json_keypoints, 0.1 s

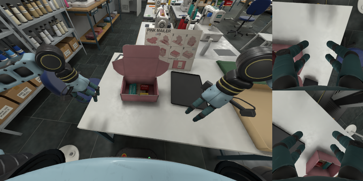R 299 -241 981, -10 14 -99, -57 81 17, 66, tips 19 -41 131, 19 41 131, -19 41 131, -19 -40 131. L 361 242 951, 0 -17 -98, 0 98 -17, 40, tips 19 28 131, 19 -28 131, -19 -27 131, -19 28 131. Base. Head 3 53. Camera 126 4 1332, 60 3 -80, 6 -100 0
{"right": {"points": [311.6, -257.6, 1099.3, 323.7, -275.6, 973.7, 274.9, -206.4, 988.5], "thumb": [18.6, -41.1, 131.4], "index": [18.6, 41.0, 131.4], "middle": [-18.6, 40.6, 131.3], "ring": [-18.6, -40.4, 131.3]}, "left": {"points": [360.9, 262.5, 1069.2, 360.9, 270.9, 945.8, 360.7, 212.3, 956.3], "thumb": [18.5, 27.9, 130.8], "index": [18.6, -27.9, 131.1], "middle": [-18.6, -27.5, 131.2], "ring": [-18.6, 27.9, 131.1]}, "base": [0.0, 0.0, 0.000], "head": [0.056, 0.924]}

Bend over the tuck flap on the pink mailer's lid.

{"right": {"points": [333.9, -263.4, 1105.7, 348.0, -264.1, 982.1, 305.6, -214.7, 994.7], "thumb": [18.6, -30.1, 131.4], "index": [18.6, 30.0, 131.4], "middle": [-18.6, 28.6, 131.3], "ring": [-18.6, -28.4, 131.3]}, "left": {"points": [375.4, 242.7, 1092.3, 385.4, 249.9, 969.2, 375.1, 191.6, 979.6], "thumb": [18.5, 28.1, 130.9], "index": [18.6, -28.2, 131.2], "middle": [-18.6, -27.9, 131.2], "ring": [-18.6, 27.6, 131.2]}, "base": [0.0, 0.3, -0.002], "head": [0.057, 0.921]}
